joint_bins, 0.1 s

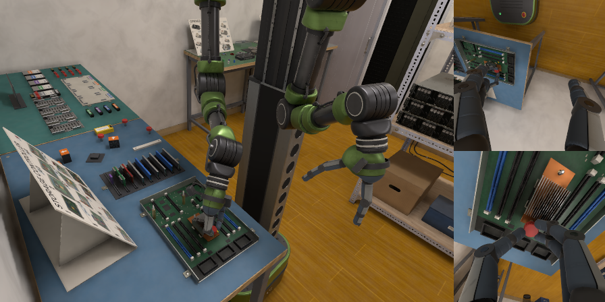R joints -54 13 76 -22 -52 -144, 419 194 59, 3 3 -100, -89 -45 -4, 14, tips 0 -15 144, 12 17 147, -12 15 147. L joints 56 -14 142 -6 -101 -146, 257 431 254, 18 -26 -95, 5 97 -25, 126, tips 0 75 145, 12 -74 147, -12 -74 147. Torso joints 777. Base. Camera 805 569 702, -61 -55 -57, -70 71 7

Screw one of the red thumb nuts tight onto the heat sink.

124 133 121 109 108 171 0 128 128 128 128 128 128 128 128 128 128 128 128 128 128 128 255 128 128 128 128 128 128 128 128 128 128 128 128 128
